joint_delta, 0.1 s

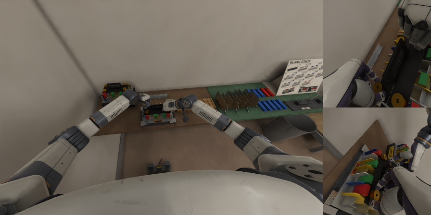R joints 31 33 -48 91 59 -47 -59, 570 -107 103, 43 -3 -90, 10 99 2, 9, tips 15 30 124, 15 64 125, 6 44 70, -10 40 63, -21 40 56. L joints 46 21 -62 75 42 -50 11, 627 42 104, 2 0 -100, -81 59 -1, 9, tips 17 -30 124, 16 -65 125, 6 -44 69, -10 -40 62, -21 -39 56. Torso joints 892. Base. Head -7 53. Camera 124 -8 745, 59 -7 -80, -12 -99 0

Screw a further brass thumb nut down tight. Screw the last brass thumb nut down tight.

R428445558558213462789491t502512497i502486495m500500497r500500498l500501499 L548505466420759532163491t498488497i502512496m500500497r500500497l500500498 B500500500
